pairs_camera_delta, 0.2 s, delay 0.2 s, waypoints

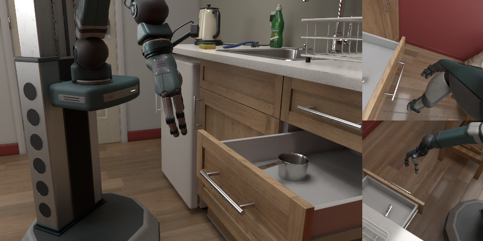R -2 -8 700, 24 81 54, 0 56 -83, 79, tips 15 0 124, 21 92 126, 4 95 125. Camera 383, 0 -96 -27

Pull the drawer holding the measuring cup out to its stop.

position x=+20 y=+47 z=-18 rotation rx=+11.5 ry=+23.7 rz=+4.7 grip=-15 thumb thumb_x=+0 thumb_y=+15 thumb_z=+1 index index_x=+0 index_y=-6 index_z=+1 middle middle_x=+0 middle_y=-6 middle_z=+0
